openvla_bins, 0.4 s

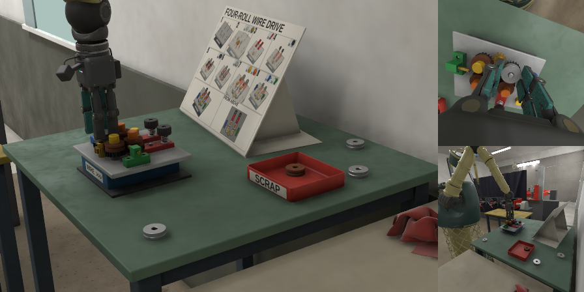R -238 -41 1381, 5 94 34, -52 -26 81, 37. Base. Camera 1379, -5 -94 -34

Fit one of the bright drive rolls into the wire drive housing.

128 131 129 128 128 128 116 128 128 128
